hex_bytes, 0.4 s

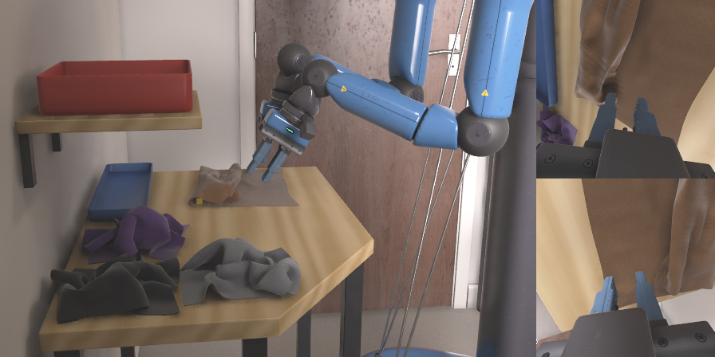R 9 358 1477, -21 98 -3, -97 -21 -13, 26. L -18 349 1320, -54 84 -3, 84 54 10, 25. Base. Camera 402, 0 27 96, 100 0 0

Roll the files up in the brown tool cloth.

7EE78283D93480C803B947689057725327987D8BAA800800800
